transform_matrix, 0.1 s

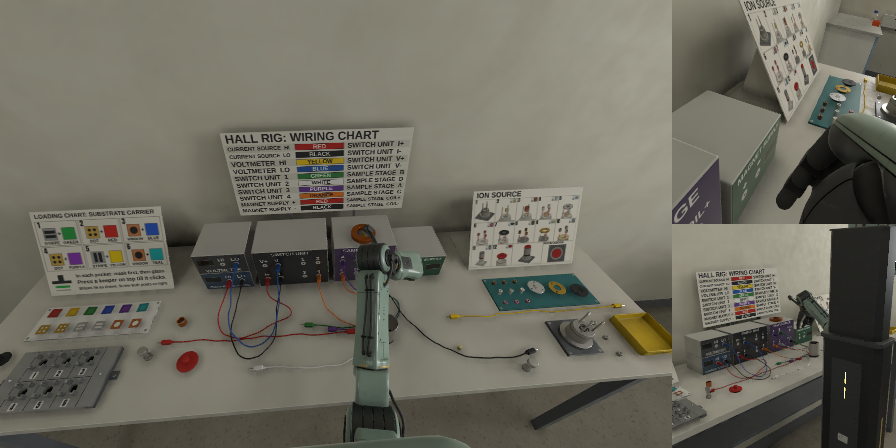R 270 627 147, -3 43 -90, 100 6 -1, 15, tips 19 32 148, 20 80 150, 8 53 84, -13 49 77. Base. Head 86 42. Camera 36 83 841, 5 74 -67, 100 -7 0
matrix: -0.045 0.998 -0.034 0.270 0.900 0.056 0.431 0.627 0.433 -0.011 -0.902 0.147; gripper: 0.015; thumb: 0.019 0.032 0.148; index: 0.020 0.080 0.150; middle: 0.008 0.053 0.084; ring: -0.013 0.049 0.077
base: 0.000 0.000 0.000
head: 1.499 0.732

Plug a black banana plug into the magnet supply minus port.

matrix: -0.185 0.979 -0.081 0.290 0.912 0.202 0.358 0.616 0.367 -0.008 -0.930 0.160; gripper: 0.016; index: 0.020 0.081 0.150; middle: 0.008 0.053 0.090; ring: -0.013 0.048 0.080
base: 0.000 0.000 0.001
